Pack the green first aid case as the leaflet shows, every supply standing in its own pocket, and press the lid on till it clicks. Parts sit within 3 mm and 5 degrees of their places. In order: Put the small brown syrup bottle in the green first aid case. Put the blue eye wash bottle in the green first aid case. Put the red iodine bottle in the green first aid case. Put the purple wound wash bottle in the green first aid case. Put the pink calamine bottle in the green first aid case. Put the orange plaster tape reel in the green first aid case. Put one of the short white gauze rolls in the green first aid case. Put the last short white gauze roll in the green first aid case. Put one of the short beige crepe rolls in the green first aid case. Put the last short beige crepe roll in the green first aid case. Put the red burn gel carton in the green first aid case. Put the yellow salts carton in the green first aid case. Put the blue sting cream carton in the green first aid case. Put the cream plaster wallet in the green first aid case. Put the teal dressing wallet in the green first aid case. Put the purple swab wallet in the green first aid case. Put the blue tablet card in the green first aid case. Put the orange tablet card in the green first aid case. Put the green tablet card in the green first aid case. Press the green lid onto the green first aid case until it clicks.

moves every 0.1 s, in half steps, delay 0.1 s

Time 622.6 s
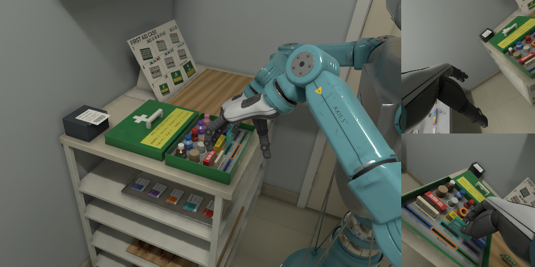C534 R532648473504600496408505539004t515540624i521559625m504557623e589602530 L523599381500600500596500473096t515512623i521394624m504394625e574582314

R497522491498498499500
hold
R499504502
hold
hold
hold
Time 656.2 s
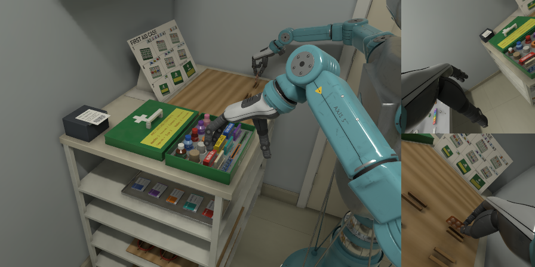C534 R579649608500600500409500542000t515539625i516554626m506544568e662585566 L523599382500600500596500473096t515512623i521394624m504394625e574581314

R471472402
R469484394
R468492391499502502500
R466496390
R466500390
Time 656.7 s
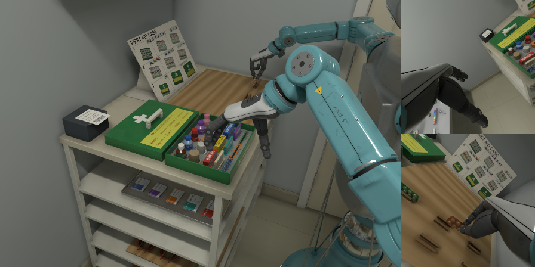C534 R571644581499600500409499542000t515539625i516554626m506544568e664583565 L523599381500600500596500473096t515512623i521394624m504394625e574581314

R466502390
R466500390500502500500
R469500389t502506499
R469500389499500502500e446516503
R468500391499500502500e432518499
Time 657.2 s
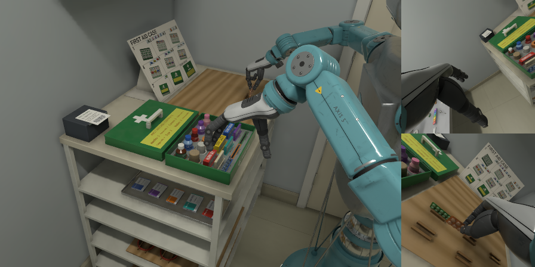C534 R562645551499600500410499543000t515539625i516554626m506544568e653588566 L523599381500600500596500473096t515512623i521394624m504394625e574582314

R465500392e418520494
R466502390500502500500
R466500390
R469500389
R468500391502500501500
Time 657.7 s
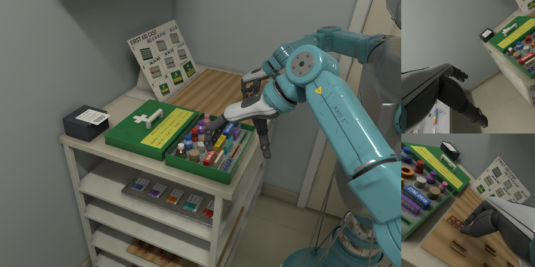C534 R553645522498600501410498544000t515539625i516554626m506544568e630594563 L523599381500600500596500473096t515512623i521394624m504394625e574582314

R468500391502502501500
R466500390e397522442
R466500390e400518433
R468502391499500502500e408518426
R468506391e415518418
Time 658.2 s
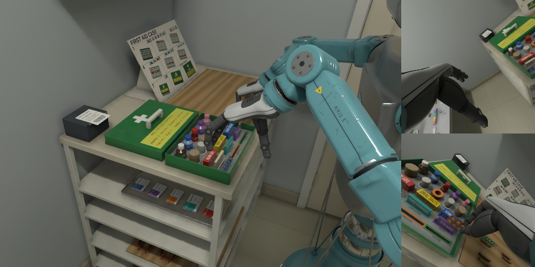C534 R546645496498600501411497545000t515539625i516554626m506544568e608600550 L523599381500600500596500473096t515512623i521394624m504394625e574581314

R469508397e424516415
R474512404502500501500e437514416
R478518424
R484524444
R491526470
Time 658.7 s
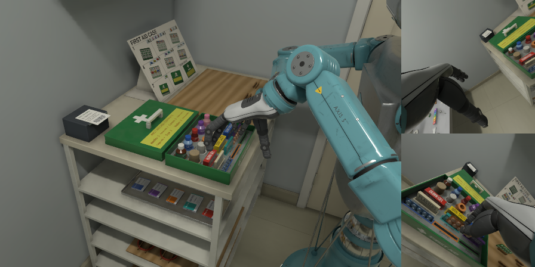C534 R539648472497600502411497545000t515539625i516554626m506544568e590604530 L523599381500600500596500473096t515512623i521394624m504394625e574581314

R498522489499500502500
hold
R500504500
hold
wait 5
R504510501499502497500
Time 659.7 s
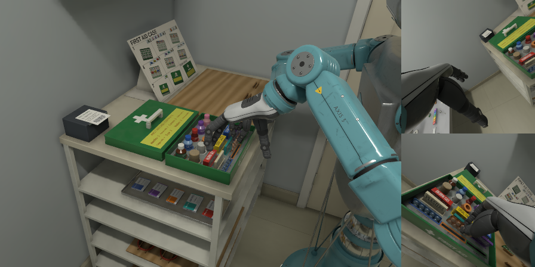C534 R538652470496600501411496545000t515539625i516554626m506544568e589607526 L523599381500600500596500473096t515512623i521394624m504394625e574581314

R507520500498502496500
R504522498499502497500
R499516502
R497512501
R496510502
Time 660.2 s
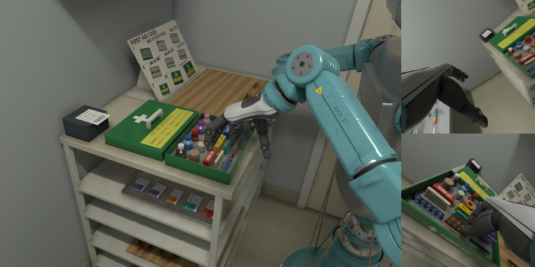C534 R539656470498600501412498547000t515539625i516554626m506544568e590609526 L523599381500600500596500473096t515512623i521394624m504394625e574581314

R497508501
R500506500
hold
R500500500
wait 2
R504504498503500509500
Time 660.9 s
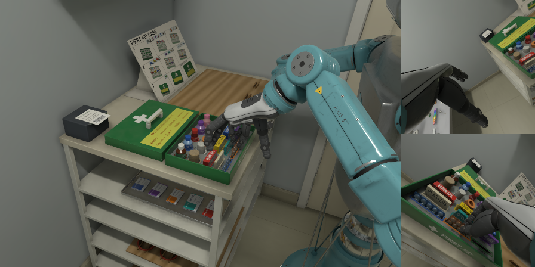C534 R538657470498600501412498547000t515539625i516554626m506544568e590610525 L523599381500600500596500473096t515512623i521394624m504394625e574581314

R508510495508500517500
R508514495508500517500e501506496
R504512498504500512500
R502506501503500507500
hold
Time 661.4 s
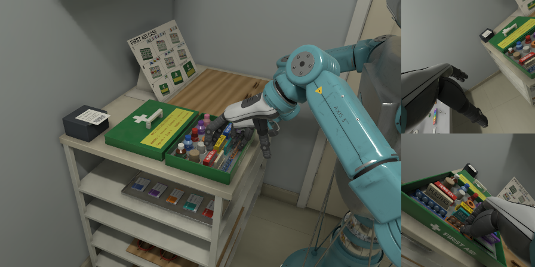C534 R539659469487599505412486546000t515539625i516554626m506544568e590611525 L523599381500600500596500473096t515512623i521394624m504394625e574581314

R500500500
hold
hold
R500502500t500503499i500497499
R500504500t500499500i500499500
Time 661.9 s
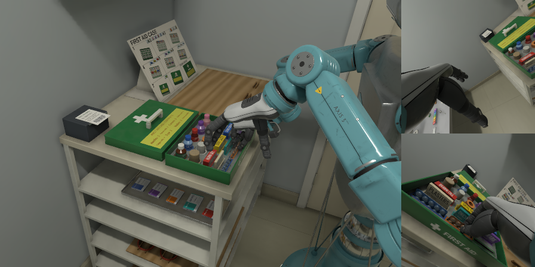C534 R539660469486599506413485546000t515539625i516554626m506544568e590611525 L523599381500600500596500473096t515512623i521394624m504394625e574581314

Ri500501500
R500500500t500498500i500501500
R500498500t501498500i500502500
R502494501t500497500i499503500
R503480502t500495499i499505499m500500502
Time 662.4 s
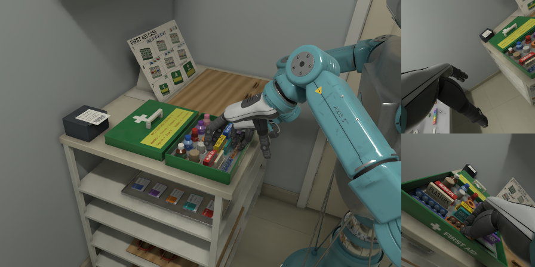C534 R539660469487599506413485546000t515537625i516556626m506544568e590611524 L523599381500600500596500473096t515512623i521394624m504394625e574581314

R506466506i500503499m500499503
R508464524t500498499m500499504
R508470550499500497500m500499503
R511480579498498496500t500501500m500500502e539474573
R514486600498498496500m500501502e556470586
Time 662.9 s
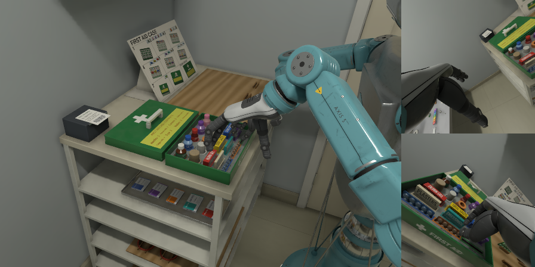C534 R541652477488599506412486546003t515533624i516560625m507543572e592608530 L523599381500600500596500473096t515512623i521394624m504394625e574581314

R515490612497498493500e571470589
R513494616497498493500e581470584
R512498617497498493500e587470575
R512498617498496492500e588468567
R513498616497496491500e585472553
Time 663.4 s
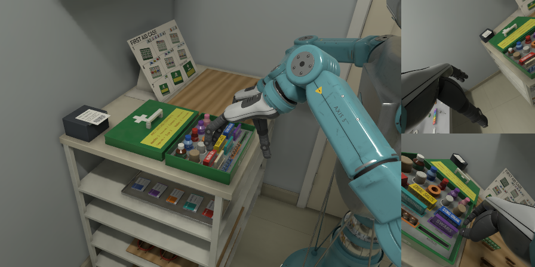C534 R545651510494600503410493544003t515534624i516560625m507544574e615599556 L523599381500600500596500472096t515512623i521394624m504394625e574581314

R513500616495498492500e583470544
R514502614497498493500
R512502610498498496500
R510504595498498496500
R509506578
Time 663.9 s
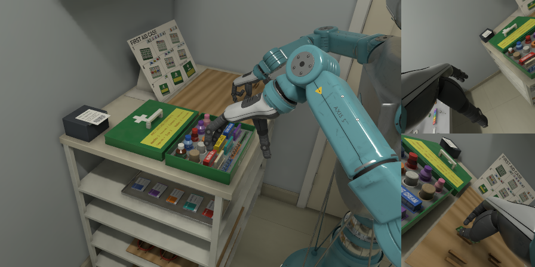C534 R548651536499600500409499542003t515534624i516560625m507544574e632593563 L523599381500600500596500473096t515512623i521394624m504394625e574582314

R505508551
R504510531
R501508513
hold
R500502500
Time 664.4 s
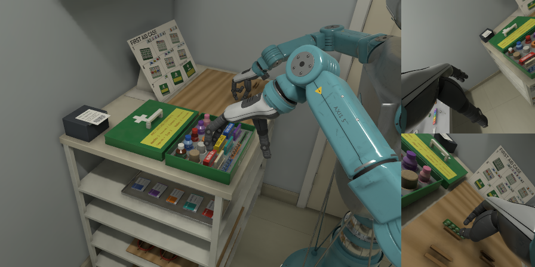C534 R549653546500600500409500541003t515534624i516560625m507544574e638592565 L523599381500600500596500473096t515512623i521394624m504394625e574582314

hold
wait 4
R500516500
R498532499501500498500
R499536497
R500528500
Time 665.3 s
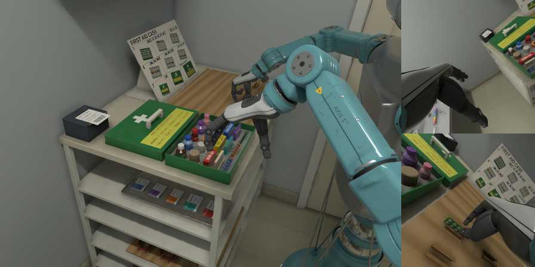C534 R549656546500600500409500542003t515534624i516560625m507544574e638593565 L523599381500600500596500473096t515512623i521394624m504394625e574582314

R502516501
R500506500
hold
hold
hold
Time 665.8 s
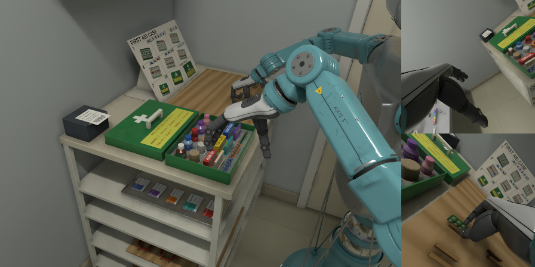C534 R549660546500600500409500542003t515534624i516560625m507544574e637595564 L523599381500600500596500473096t515512623i521394624m504394625e574582314

Rt500504500i500495500
hold
Rt500504500i500495500
Rt500504500i501494500
Rt500504500
Rt500502500i500497499
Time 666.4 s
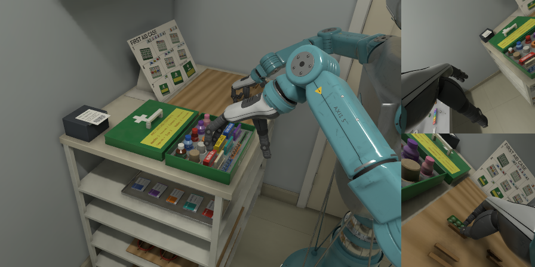C534 R549660546500600500409500542000t515538625i516555626m507544574e637595564 L523599381500600500596500473096t515512623i521394624m504394625e574582314

Rt501503499i501496498m500500498
Rt501504498i501497498m500500497
hold
Rt500505498i500499499m500500497
hold
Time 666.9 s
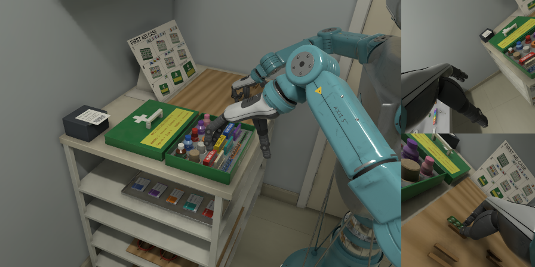C534 R549660546500600500409500542000t515536625i517552626m507544571e637595564 L523599381500600500596500473096t515512623i521394624m504394625e574582314

hold
R500484500
R501466498
R500450488
R499442473e496480502
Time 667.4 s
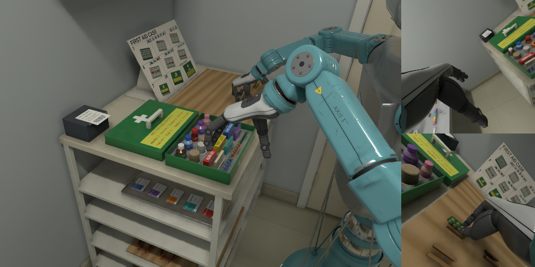C534 R549656545500600500409500542000t515536625i517551625m507544569e638594564 L523599382500600500596500473096t515512623i521394624m504394625e574582314

R497448443e478484497
R496458414500502500500e459494493
R495474397502502501500e442504486
R495486390501504503500
R497496384501504503500
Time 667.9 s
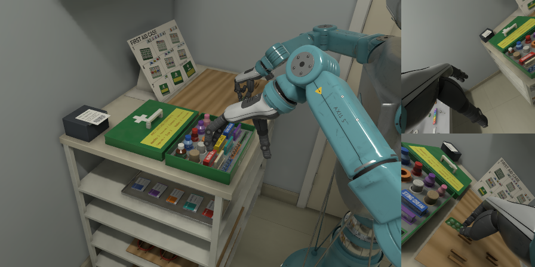C534 R549645526499600501410499543000t515536625i517551625m507544569e630591563 L523599381500600500596500473096t515512623i521394624m504394625e574582314

R497500384501504503500
R496506388502504501500
R497512398502502501500e418522442
R497520417502502501500e437520450
R498524441e457520460
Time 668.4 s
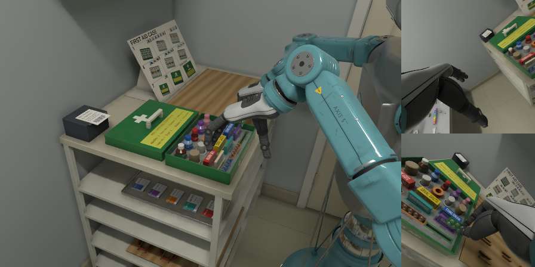C534 R548646497497600502411496546000t515536625i517551625m507544569e608598551 L523599381500600500596500473096t515512623i521394624m504394625e574582314

R499526468500500500500e479518477
R500524488t502505498i500501499m500500499
R501514498
hold
hold
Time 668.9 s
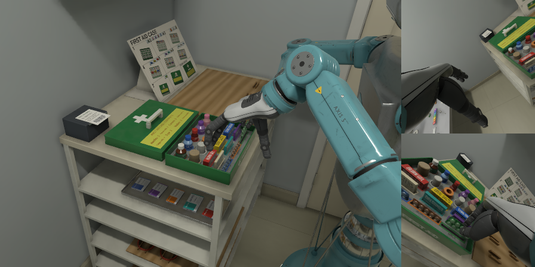C534 R548651491497600502411496546000t516536624i517551626m507544568e602602545 L523599382500600500596500472096t515512623i521394624m504394625e574581314

hold
hold
hold
R503510499501500503500
R504520498501502506500
R503520499
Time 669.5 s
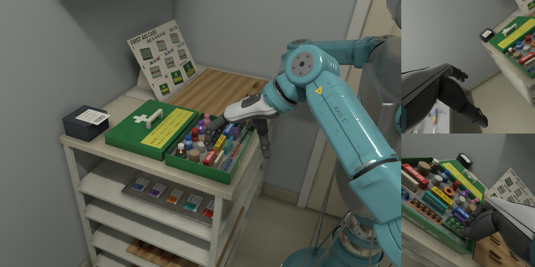C534 R548653491496600502411495546000t516536624i517551626m507544568e603602545 L523599381500600500596500473096t515512623i521394624m504394625e574581314

R499516502
R496512502
R496510502
R497508501
R499506502
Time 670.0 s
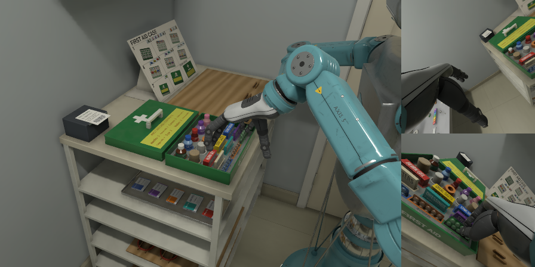C534 R547656492495600503412494547000t516536624i517551626m507544568e603604545 L523599381500600500596500473096t515512623i521394624m504394625e574581314

R500504500
hold
hold
hold
R504504498505500510500
R508508495510500518500
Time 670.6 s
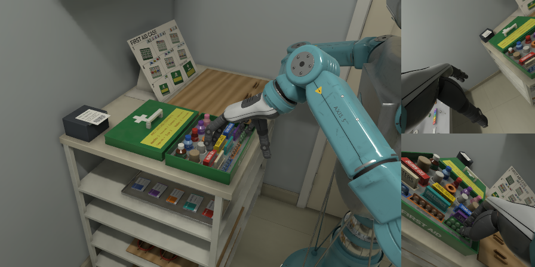C534 R547657492495600503412494547000t516536624i517551626m507544568e604605545 L523599381500600500596500473096t515512623i521394624m504394625e574581314

R509512497508500517500
R504512498504500512500
R503510499
R500504500
hold
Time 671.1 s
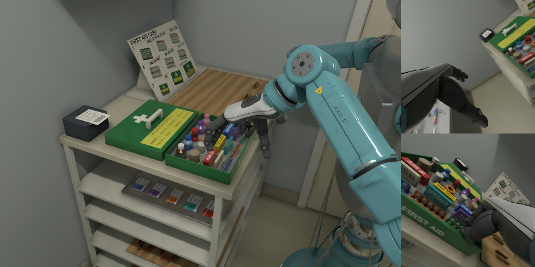C534 R548660491483598508413481546000t516536624i517552626m507544568e604609544 L523599382500600500596500473096t515512623i521394624m504394625e574581314

R500500500
hold
Rt501503500
R500502500t499500500
Rt500499500i500501500
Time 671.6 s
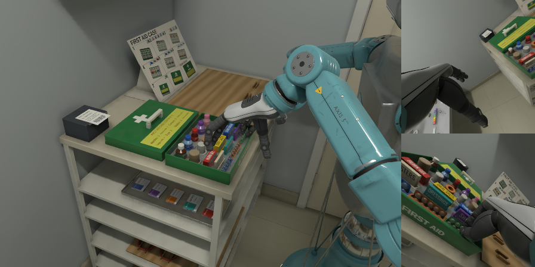C534 R548660491483598508413481546000t516536624i517552626m507544568e604609544 L523599381500600500596500473096t515512623i521394624m504394625e574581314

Rt500499500i500502501
Rt500498500i499504501
R500498500t500497500i499505501
R503490499t500494500i498510500m500500502e494490501
R506476499t500493500i498514500m500500504
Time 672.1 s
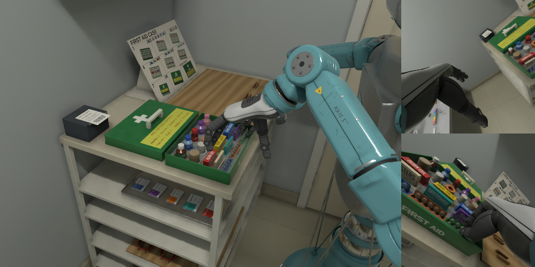C534 R548660491483598508413481546000t515534624i516553626m507544568e604609544 L523599382500600500596500473096t515512623i521394624m504394625e574581314

R507462497501500498500t500493500i499509500m500500505
R508446498498500496500i500501499m500500502
R509442508497500491500t500501500m500500502
R510450525494500484500t500504500
R509464537490500482500t500506500e528460535
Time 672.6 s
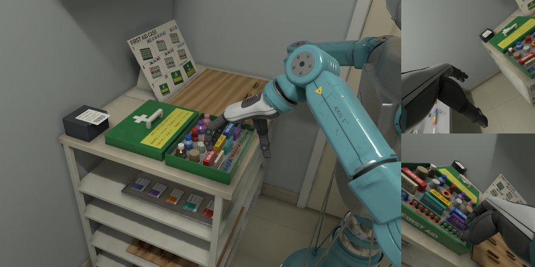C534 R551648492488599506412486546010t515528624i516561625m507544573e605601547 L523599381500600500596500473096t515512623i521394624m504394625e574582314

R509478544490500482500t500506500i500499500
R505486539493500486500
R503494528
R502498516499500497500
hold
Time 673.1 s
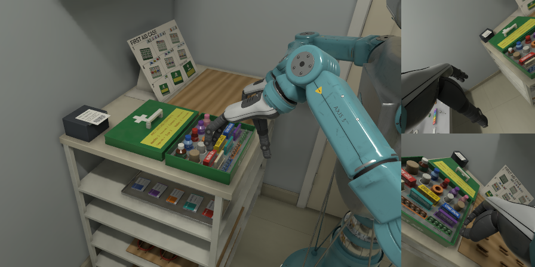C534 R553643501499600500412499547003t515534624i516560625m507544574e611596553 L523599382500600500596500472096t515512623i521394624m504394625e574581314

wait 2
Rt500498501i500502501m500500501
Rt499489503i500514503m499501512
Rt499473502i500527502m498509532
Rt500462499i502533500m496537547
Rt501464497i505533496m498559539
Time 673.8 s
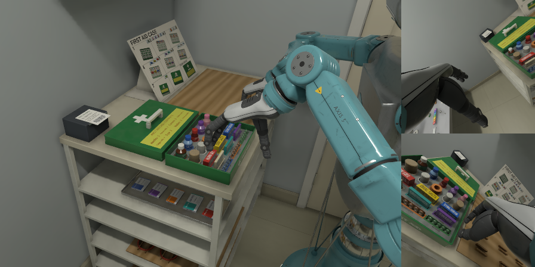C534 R553643501500600500412500547019t515524627i515572628m506544587e611596554 L523599381500600500596500473096t515512623i521394624m504394625e574581314

Rt501476496i505522496m499554520
Ri504512497m501531503
Rm501512499
hold
hold
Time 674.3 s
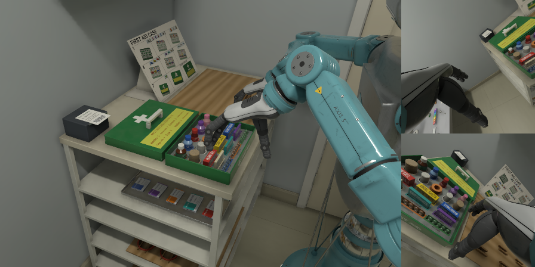C534 R553643501500600500412499547096t516489623i521606624m504604625e611596554 L523599381500600500596500473096t515512623i521394624m504394625e574581314

hold
B501501501
B504508505
B510521513
B516535521
B520545527
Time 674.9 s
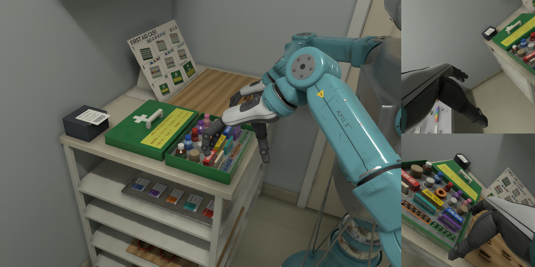C534 R547643494499600500410499544096t516488623i521606624m504606625e606596550 L521599374500600500597500475096t515512623i521394624m504394625e573581309

B523549530
B523549530
R501500503 B521545528
B517537523
B511525516
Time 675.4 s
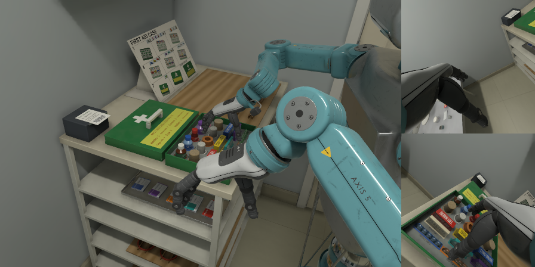C534 R522643459500600500406500534096t516488623i521606624m504606625e575596522 L509599336500600500599500486096t515512623i521394624m504394625e569581279

B505512507
hold
hold
hold
hold
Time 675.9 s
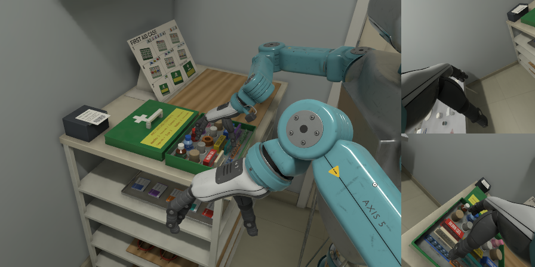C534 R518643453500600500405499532096t516488623i521606624m504606625e568596514 L508599330500600500599500488096t515512623i521394624m504394625e568581271

hold
hold
hold
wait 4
R486494515t500504501i500497501m500499500
R468488531t500512501i500489501m500493500
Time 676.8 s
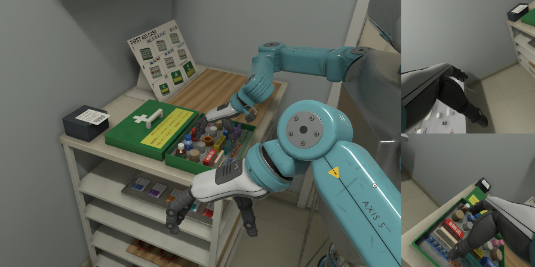C534 R518643453500600500405499532096t516488623i521606624m504606625e568596514 L508599330500600500599500488096t515512623i521394624m504394625e568581271

R448488550500502500500t500517501i500484501m500488500
R434492565t499514500i500487500m500488500
R425498575500504500500t499513500i500489500m500488500
R419500581499504502500t500513500i500488500m500488500
R417502584499504502500t500514500i500488500m500488500e502490504
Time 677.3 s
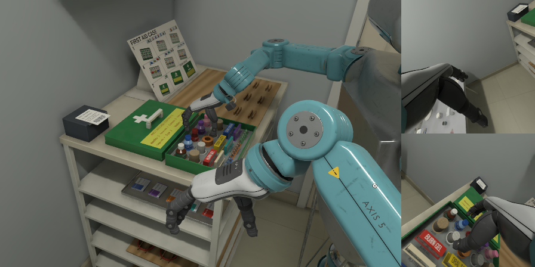C534 R504641467500600500406500534070t515506624i521589625m504593625e571594517 L508599330500600500599500488096t515512623i521394624m504394625e568581271

R417504584499506502500t500512500i500488500m500488500e493492496
R418504583501506503500t500510500i500488500m500488500e485494490
R417506580502504501500t500507500i500495500m500488500
R417508580502504501500t500501500i500495500m500493500
R418506578501504503500t500502500m500495500
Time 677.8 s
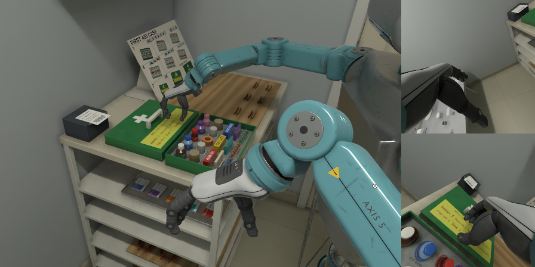C534 R482642488500600500407500538035t515523624i521571625m504574625e569592516 L508599330500600500599500488096t515512623i521394624m504394625e568582271

R430508571501504503500t500501500i500497500m500500499
R441508557t500503500i500497500m500499500
R458512539t500499500i500499500
R473514523t500503499i500498499m500498500
R486510510t500501500i500501500m500498500
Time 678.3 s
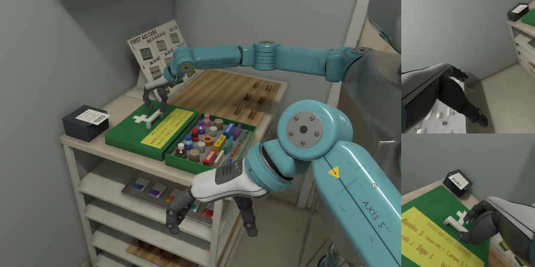C534 R465644505500600500408500540029t515525624i521567625m504570625e560593507 L508599330500600500599500488096t515512623i521394624m504394625e568582271

R495504504t500501500
hold
hold
hold
hold
hold
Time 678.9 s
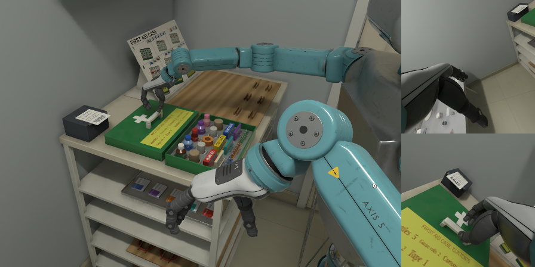C534 R464646507499600500408499540028t515526624i521568625m504568625e559594506 L508599330500600500599500488096t515512623i521394624m504394625e568582271

hold
R502512501500502500500
R501526503
R501532503499502497500
R502530501
R500524500500500500500
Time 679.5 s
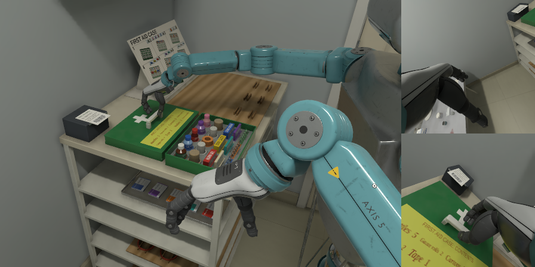C534 R464651507500600500409500541028t515526624i521568625m504568625e559595505 L508599330500600500599500488096t515512623i521394624m504394625e568582271

R500514500
R500506500
hold
hold
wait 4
R503500499
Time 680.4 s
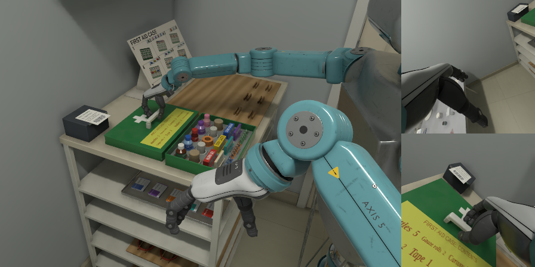C534 R464654507500600500409500541028t515526624i521568625m504568625e559597504 L508599330500600500599500488096t515512623i521394624m504394625e568582271

hold
hold
hold
Rt500508501i501495501m499495501
Rt500509500i501494500m500493499
Rt501510500i501493499m500492498
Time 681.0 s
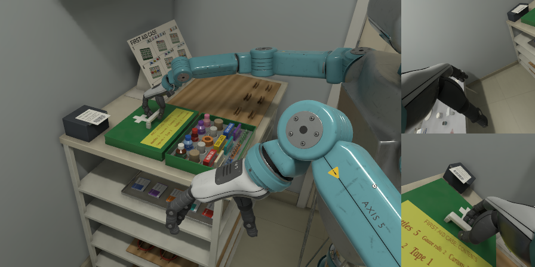C534 R464654507500600500409500541023t515529625i522566626m504566626e559597504 L508599330500600500599500488096t515512623i521394624m504394625e568582271

Rt502513498i500490498m500491497
Rt502513498i499491498m500491497
Rt502515496i499491498m500491497
Rt501517495m501491496
Ri499492497
Rt500517495
Rm500491496
